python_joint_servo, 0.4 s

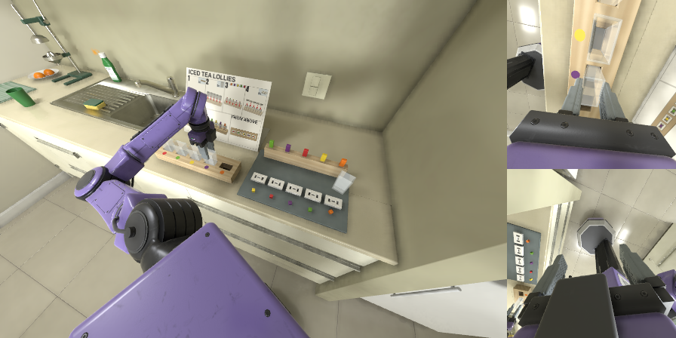R joints 150 63 74 120 79 140 -138, 327 -232 319, 0 0 -100, -57 -82 0, 94. L joints 130 118 68 119 25 143 61, 306 529 92, 0 -1 -100, 91 41 0, 31. Torso joints 754. Head 46 50. Camera 103 56 566, 44 47 -77, 72 -69 0
right.servo_j([2.621, 1.104, 1.283, 2.097, 1.380, 2.436, -2.415])
right.gripper.move(0.094)
left.servo_j([2.263, 2.067, 1.186, 2.075, 0.431, 2.496, 1.058])
left.gripper.move(0.031)
torso.move(0.754)
head.move(0.809, 0.872)

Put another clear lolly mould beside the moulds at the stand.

right.servo_j([2.619, 1.101, 1.284, 2.096, 1.380, 2.435, -2.414])
left.servo_j([2.275, 2.078, 1.158, 2.075, 0.431, 2.470, 1.070])
left.gripper.move(0.027)
